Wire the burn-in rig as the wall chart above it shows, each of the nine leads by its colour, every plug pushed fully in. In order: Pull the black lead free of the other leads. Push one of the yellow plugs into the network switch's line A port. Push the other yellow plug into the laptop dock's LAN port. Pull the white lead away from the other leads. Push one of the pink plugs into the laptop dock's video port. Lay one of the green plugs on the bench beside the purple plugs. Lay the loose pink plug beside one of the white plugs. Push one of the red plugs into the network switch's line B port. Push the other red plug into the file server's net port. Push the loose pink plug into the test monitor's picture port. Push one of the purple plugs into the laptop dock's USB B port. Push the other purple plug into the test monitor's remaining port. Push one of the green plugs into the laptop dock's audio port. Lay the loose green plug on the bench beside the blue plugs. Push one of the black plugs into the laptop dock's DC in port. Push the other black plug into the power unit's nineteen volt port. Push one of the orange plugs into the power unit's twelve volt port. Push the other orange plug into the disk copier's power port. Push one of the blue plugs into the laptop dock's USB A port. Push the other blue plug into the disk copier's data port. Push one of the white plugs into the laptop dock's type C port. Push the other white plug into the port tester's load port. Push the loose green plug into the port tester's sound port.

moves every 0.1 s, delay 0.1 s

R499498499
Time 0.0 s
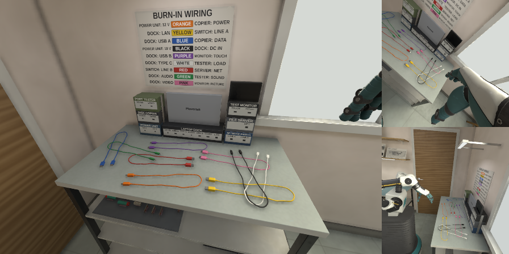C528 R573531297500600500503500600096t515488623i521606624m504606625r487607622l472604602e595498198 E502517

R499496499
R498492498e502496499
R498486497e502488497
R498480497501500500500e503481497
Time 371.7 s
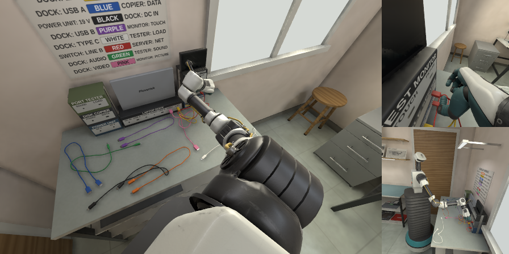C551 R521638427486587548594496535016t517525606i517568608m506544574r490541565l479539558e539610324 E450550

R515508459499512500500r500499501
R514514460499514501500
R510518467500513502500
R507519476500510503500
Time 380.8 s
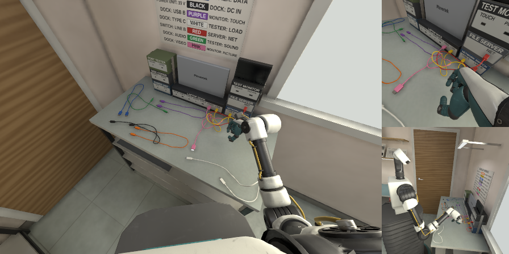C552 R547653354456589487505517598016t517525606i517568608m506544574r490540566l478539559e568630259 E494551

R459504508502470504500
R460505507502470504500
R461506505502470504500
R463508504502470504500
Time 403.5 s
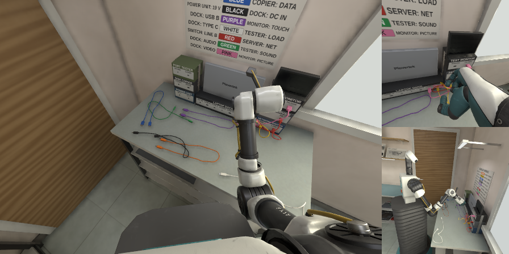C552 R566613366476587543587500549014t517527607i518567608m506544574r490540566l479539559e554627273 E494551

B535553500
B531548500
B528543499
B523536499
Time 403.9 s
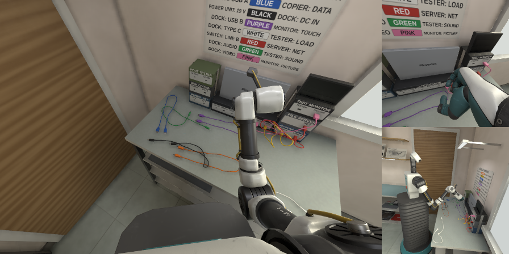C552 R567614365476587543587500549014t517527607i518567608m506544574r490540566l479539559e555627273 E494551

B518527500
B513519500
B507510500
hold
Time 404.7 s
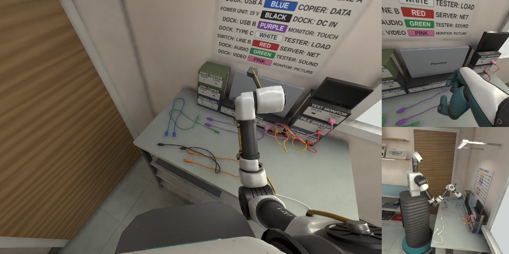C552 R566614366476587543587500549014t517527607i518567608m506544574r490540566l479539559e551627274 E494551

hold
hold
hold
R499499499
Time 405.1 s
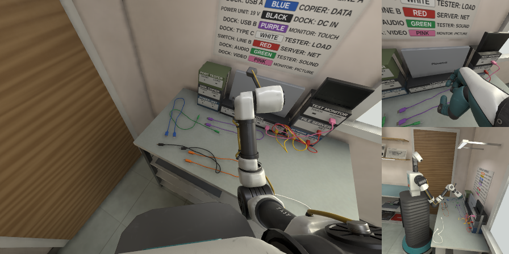C552 R566613366476587543587500549014t517527607i518567608m506544574r490540566l479539559e551627274 E494551

R496504502500497500500
R492510506500493500500
R487519511499489500500
R483526515499485500500
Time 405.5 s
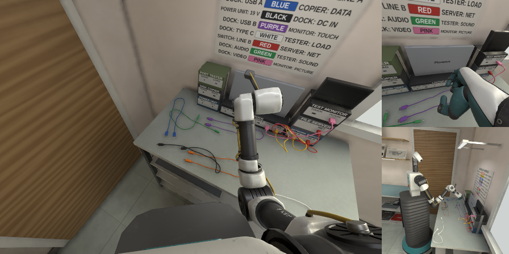C552 R564617368473587541584500555014t517527607i518567608m506544574r490540566l479539559e551627274 E494551

R479535519499480500500
R476540522500477500500
R474543524500476501500
R474543525500476501500
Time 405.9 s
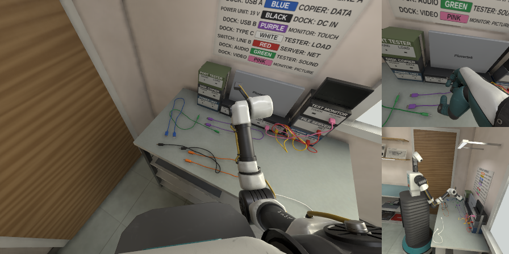C552 R555633376462588530564502577014t517527607i518567608m506544574r490540566l479539559e552628272 E494551

R475543526501476501500
R477543528502477501500
R480541530502479500500
R482538530502481500500
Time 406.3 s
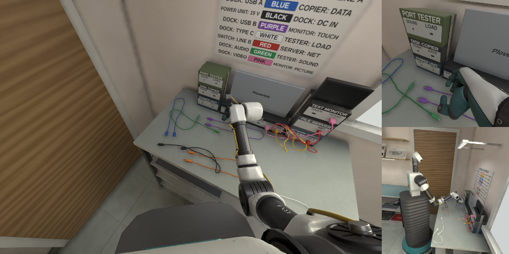C552 R544652387453587515534502594014t517527607i518567608m506544574r490540566l479539559e552626276 E494551

R485532527502484500500
R489525522502487500500
R492518514502491500500
R494511508501495500500
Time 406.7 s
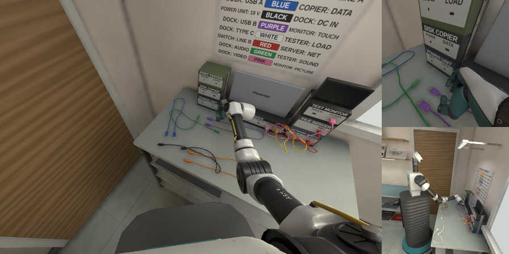C552 R539666397451587506512501599014t517527607i518567608m506544574r490540566l479539559e550617289 E494551

R496504503
hold
R499499498
hold
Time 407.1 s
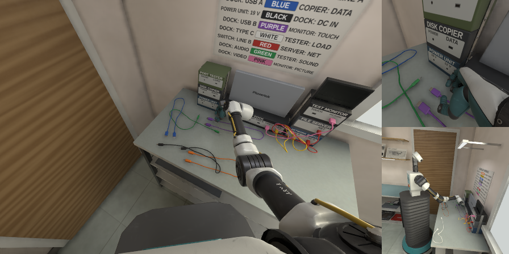C552 R538668399450587505510500600014t517527607i518567608m506544574r490540566l479539559e550614294 E494551

hold
hold
R489504500
R481509501
R483511501
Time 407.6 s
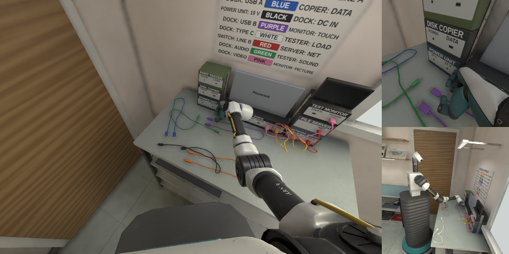C552 R536669399450587505510500600014t517527607i518567608m506544574r490540566l479539559e549614294 E494551

R492510500
R497507499
R500504499
R500501499
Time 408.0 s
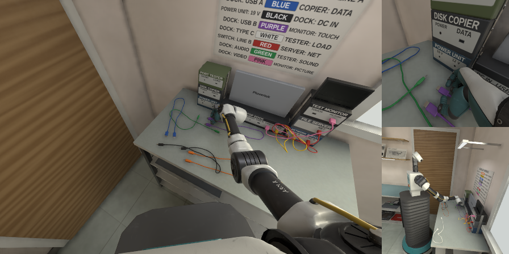C552 R532674399450587505510500600014t517527607i518567608m506544574r490540566l479539559e546612296 E494551

R500500499
hold
hold
Rt500505500i500495500
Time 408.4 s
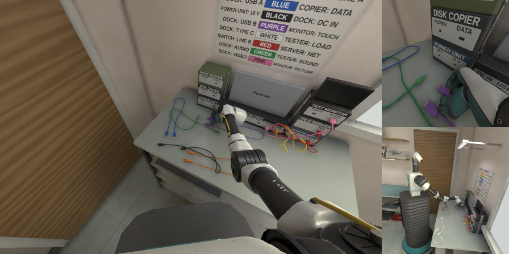C552 R532675400450587505510500600014t517527607i518567608m506544574r490540566l479539559e546611296 E494551

hold
Ri500495500
Ri501495500
Rt500497499i500499499
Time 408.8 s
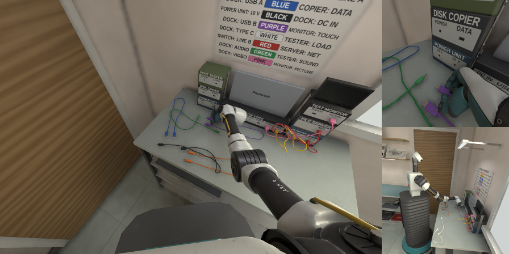C552 R532675400450587505510500600007t517531607i518562608m506544574r490540566l479539559e546611296 E494551

Rt501505497i501493496m500500498r500500499l500500499
Rt502514492i503487491m500500497r500500497l500500497
Rt503520489i504483489m500500497
Rt502519490m500500497r500500497l501501498
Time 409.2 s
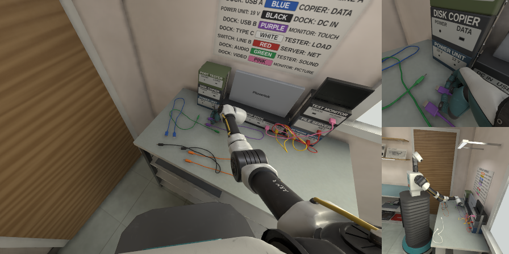C552 R532675400450587505510500600005t517532605i520560607m506544572r490540564l479540557e546611296 E494551

Rt503520489i503480488m500500497r500500497l501501498
Rm500500497l501501498
R499496498m500500497r500500497l500500498
R499494498m500500497l500500498
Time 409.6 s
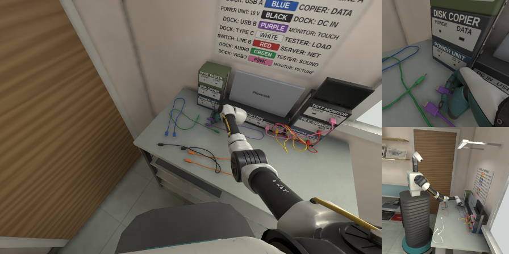C552 R532675400450587505510500600005t518532606i518560608m506544568r490540561l479541554e546611296 E494551

R499491499m500500497r500501497l500500498
R499490499
Rm500500497r500501498l500501498
hold
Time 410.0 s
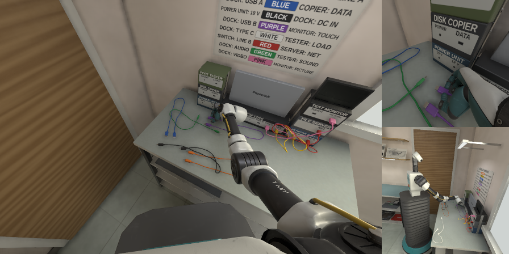C552 R532672399451587505510500600004t518533606i518560608m506544565r490541558l479541552e546612295 E494551

hold
R499497499i505480486m500501499r499501499
hold
hold
hold
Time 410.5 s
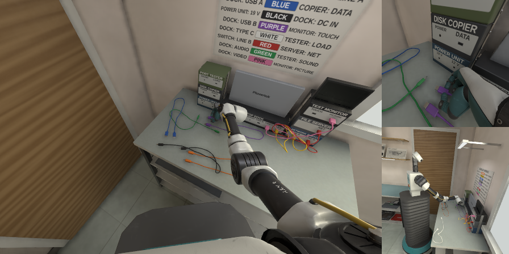C552 R532672399450587505510500600004t518533606i518560608m506545562r490542556l478542551e546613295 E494551

hold
hold
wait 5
Rt501518489i505480485r500501500
hold
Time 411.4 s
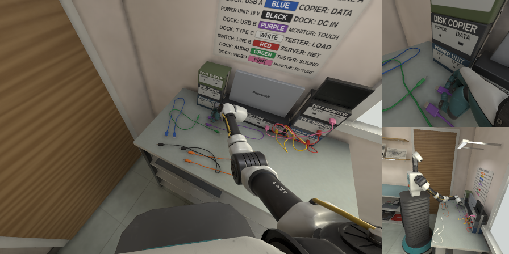C552 R532672399450587505510500600004t519533606i518560608m506545562r490542556l478542551e546613295 E494551

hold
hold
R500491497500503500500
R501483495500507500500
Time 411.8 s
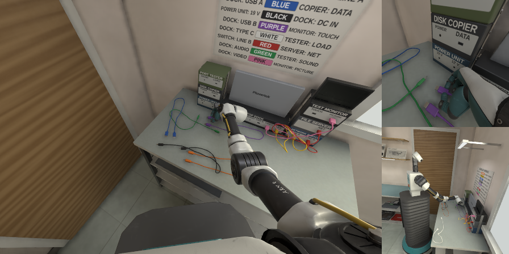C552 R532672399450587505510500599004t518533606i518560608m506545562r490543556l478542551e546613295 E494551

R503474490499512500500
R506469485498516500500
R512470480498521500500
R518474476499525500500
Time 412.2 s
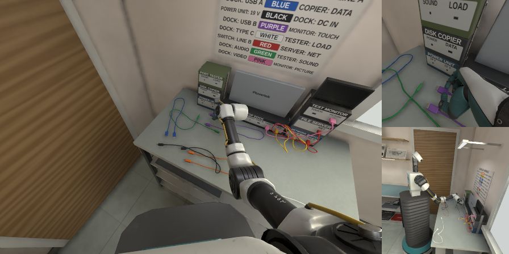C552 R535661395452587513530502595004t518533606i518560608m506545562r490543556l478542551e545620286 E494551

R523480475499526499500
R526485476499526499500
R528490478499526499500
R529494478499527499500
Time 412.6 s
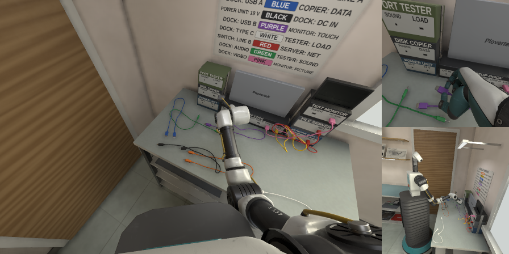C552 R545654386461587529563502577004t518533606i518560608m506545562r490543556l478542551e543627275 E494551

R530496479499527498500
R531498479499527498500
R531499481499527498500
R532501482499527498500
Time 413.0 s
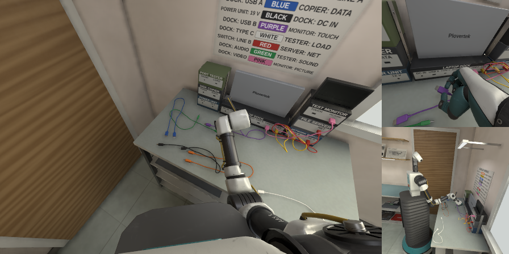C552 R559653378476588541588502547004t519533606i518560608m506545562r490543556l478542551e543630269 E494551

R532503484500527497500
R532504486500527497500
R532506490500527497500
R532508495501526497500
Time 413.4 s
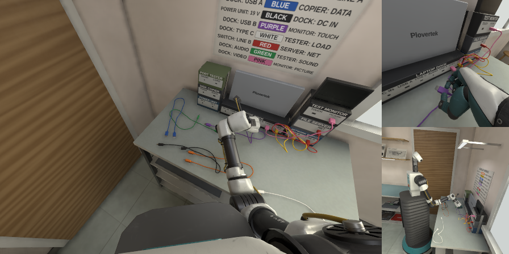C552 R574654372496589546600499510005t519533606i518560608m506545562r490543556l478542551e544630268 E494551

R532513501501526498500
R531516507501525498500
R526518511501522498500
R520518513501517499500
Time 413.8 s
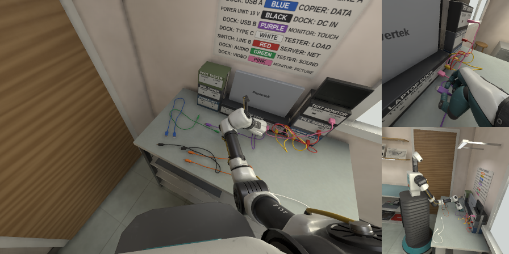C552 R586660373514588546597496477005t519533606i518560608m506545562r490543556l478542551e548626277 E494551

R513514510501512500500t500519489i505479484
R507509506501508500500
R503503502501504500500
R500499500
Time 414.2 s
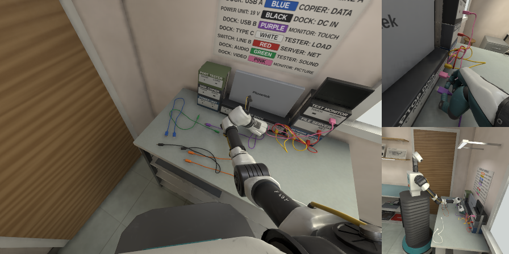C552 R593667377524587543590496457005t518533607i518560608m506545562r490543556l478542551e548619288 E494551

R499498499500500500500
hold
hold
R501497501499503500500
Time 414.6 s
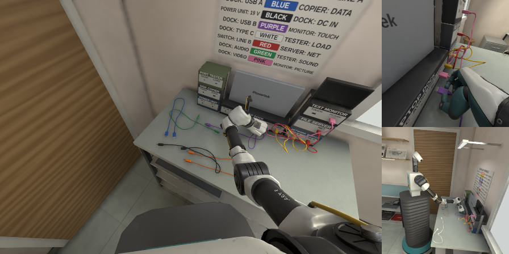C552 R594667378524587543590496457005t517532607i518560608m506545562r490543556l478542551e548618289 E494551

R503497503499505500500
R503497504499504500500
R502498503
R502497503
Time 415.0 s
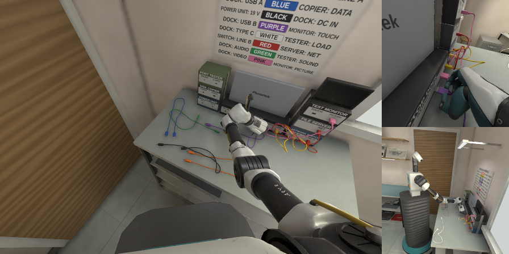C552 R595667379526588541588495453005t517532607i518560608m506545562r490543556l478542551e548615293 E494551

R502498503
hold
hold
hold
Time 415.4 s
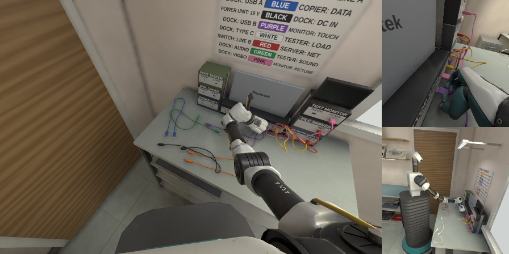C552 R596667380526588540588495453005t516532607i518560608m506545562r490543556l478542551e548613295 E494551

hold
R501497503
R503496505
R504495507
R505495509
R506495512
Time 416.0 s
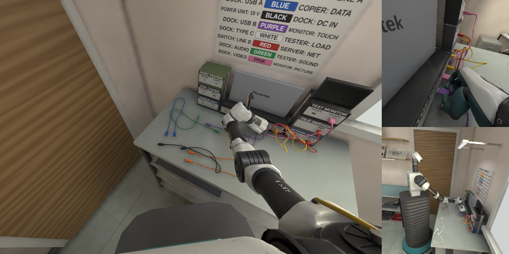C552 R597667381526588540588495452005t513533607i518560608m506545562r490543556l478542551e549611297 E494551

R506495513t508519488i505480485
hold
hold
R502496506i504480487
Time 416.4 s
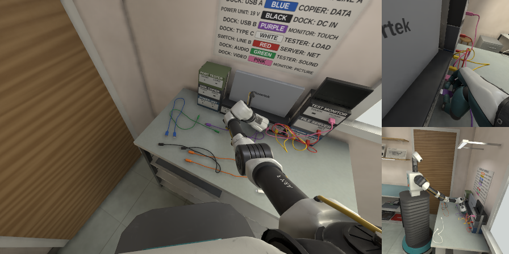C552 R598667384526588540588495452005t511533607i518560608m506545562r490543556l478542551e549608301 E494551

hold
hold
hold
hold
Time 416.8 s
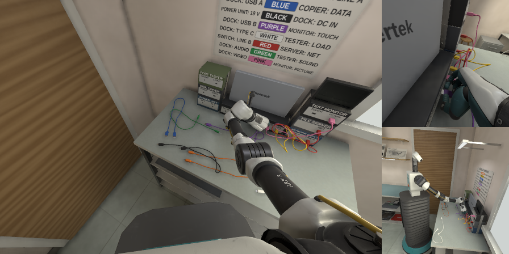C552 R598667384526588540588495453005t513533607i519560608m506545562r490543556l478542551e549607301 E494551

hold
R498497497500500500500
R495498491
R494499488t504520487
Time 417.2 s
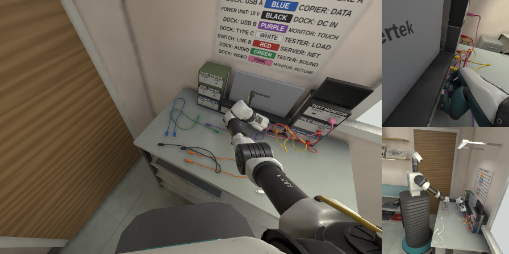C552 R598666384526588540588495453005t514533607i519560608m506545562r490543556l478542551e549608300 E494551

R493498489
R495497493
hold
hold
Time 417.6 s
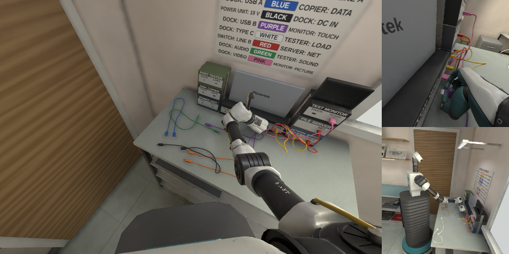C552 R596666380526588540588496453005t515532608i519559608m506545562r490543556l478542551e548613295 E494551

hold
hold
hold
R498495497500497500500
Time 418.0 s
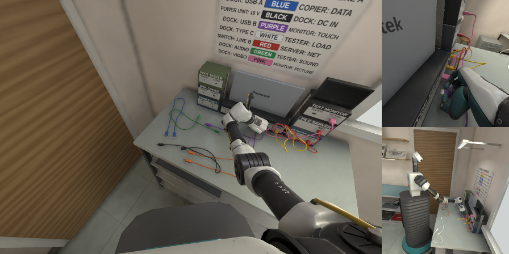C552 R596667380526588540588495453005t515532608i519559608m506545562r490543556l478542551e548613295 E494551

R495492494499493500500
R490488488498488500500
R484485483498483500500
R479485480499479501500
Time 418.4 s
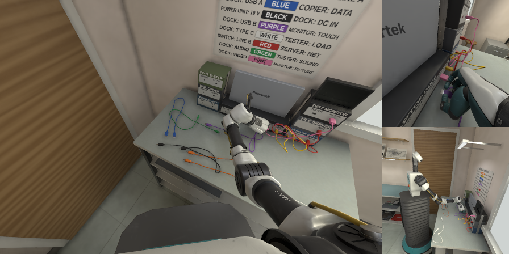C552 R593663377521589541593495464005t515532608i519559608m506545562r490543556l478542551e549618288 E494551

R474487479499476502500t503520485
R472491481498474502500
R471494484498473502500
R472496488499474502500
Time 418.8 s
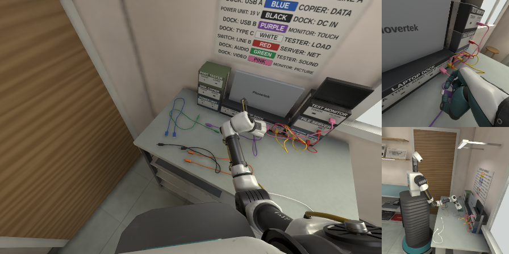C552 R582659369503590543600497499005t515533608i519559608m506545562r490543556l478542551e549629271 E494551

R473498490499474502500
R472500492499474502500
R472500493500474503500
R472501494500474503500
